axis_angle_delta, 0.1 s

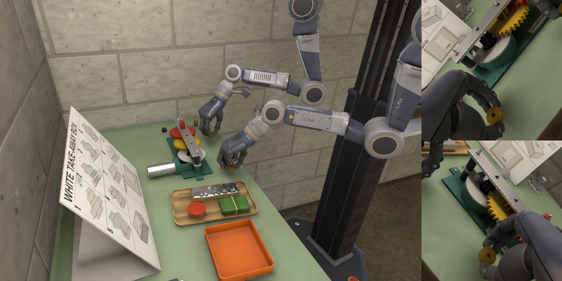R 379 -290 58, 0 0 -100, 97 22 0, 19, tips 15 29 124, 24 64 125, 6 62 125, -10 42 56, -22 41 51. L 399 -97 34, 0 0 -100, -90 45 0, 19, tips 15 -30 124, 24 -63 125, 6 -64 125, -10 -43 56, -22 -41 51. Base. Camera 820 583 601, -38 -77 -51, -90 44 1

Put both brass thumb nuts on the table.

right position: -0.4 0.4 -2.6; rotation: -0.03 0.09 1.00 0.5; gripper: 0.4; thumb: 0.2 1.8 -0.6; index: -0.2 -1.0 -0.3; middle: 0.0 -0.9 -0.4; ring: 0.0 0.0 0.0; little: 0.0 0.0 0.0
left position: -0.2 0.1 -1.5; gripper: 0.4; thumb: 0.1 -1.5 -0.5; index: -0.1 0.8 -0.3; middle: 0.0 0.9 -0.4; ring: 0.0 0.1 0.0; little: 0.1 0.0 0.0
base: 0.0 0.0 0.0
